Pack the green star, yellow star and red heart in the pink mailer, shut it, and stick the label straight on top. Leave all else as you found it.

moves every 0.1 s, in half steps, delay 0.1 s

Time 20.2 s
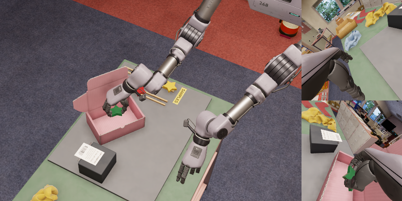C550 R487861533500600500403500474035t516520624i523572625m505569625r488543556l472540551e564810601 L560867470500600500545500589096t515512623i526395624m505394625r489460566l473463559e635773519

R497560494
R497574496
R500582500
R500578500
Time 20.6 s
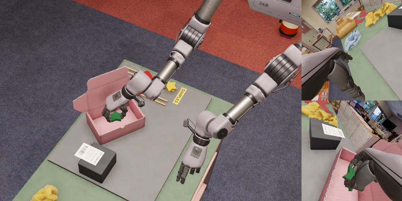C550 R486872532501600500403500474035t516520624i523572625m505569625r488543556l472540551e565810597 L560867470500600500545500589096t515512623i526395624m505394625r489460566l473463559e635773519

R500558500t501518496m500493498
R500540500t500513497i500494499m500495498
R500518500t500505500i500498500m500498500
Rt500499500i500501500m500501500
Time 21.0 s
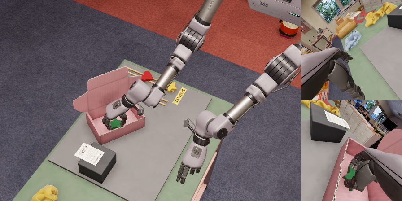C550 R486885532500600500403500474035t516520624i523572625m505569625r488543556l472540551e564808592 L560867470500600500545500589096t515512623i526395624m505394625r489460566l473463559e635773519

R500502502
Ri500501500m500501500
R500500500t501500500i500501500m500501500
Rt500497500i500503500m500503500
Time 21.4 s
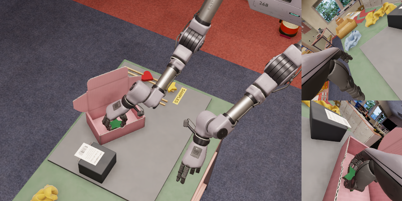C550 R486886532500600500403500474039t515518625i523574625m505570625r488543556l472540551e564808591 L560867470500600500545500589096t515512623i526395624m505394625r489460566l473463559e635773519

Rt500493500i501506500m500509500r500499503l500499502
Rt500492500i501508500m500511500r500499505l500499504
Rt500495500r500499505l500499504
Ri500503500r500499506l500499505
